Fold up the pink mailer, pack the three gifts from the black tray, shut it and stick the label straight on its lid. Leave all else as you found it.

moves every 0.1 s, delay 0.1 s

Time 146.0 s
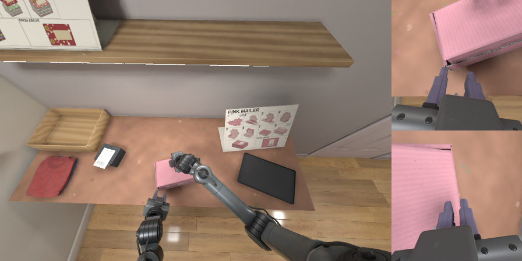C560 R467691310459585533477456587014e559652235 L453689269490578561592530476031e411641167

R503507483 L458496508508511511500e453465498
R503512492 L458496509508511511500e459464500
R501515496 L457496509507512511500e464463500
R500514498 L457497508507512510500
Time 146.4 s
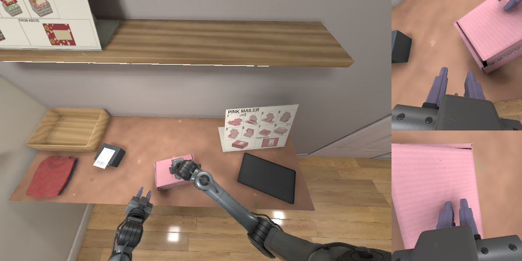C560 R468695304460587530477459588014e560653230 L434687272489569572580548466031e390626166

R500512499 L458497509508512510500
R500509499 L459498509508512511500
L459500510508512511500
R499503500 L459501511508512511500
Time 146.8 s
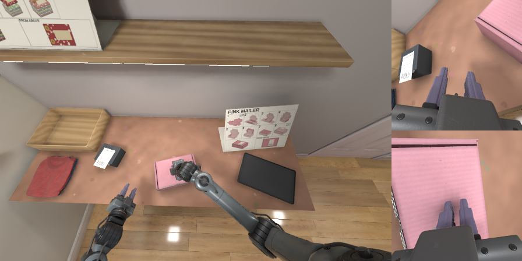C560 R469698303460587530477459588014e561653231 L416686276494558581564565459031e379611166

R500500500 L460503512508511511500
R500491500 L461505513507511511500
R501483502499502500500 L461505513507512511500
R505481507497506500500 L461505513508512511500
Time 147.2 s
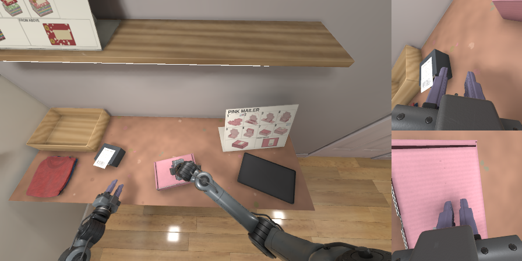C560 R469696303461587530477460589014e561653231 L398688282500548588545579457031e374605168

R510485512494509499500 L461507513508512511500
R513490516492511499500 L462507513507511511500
R514493518492513499500 L461506513507511511500
R515495518491514498500 L462506513508512511500
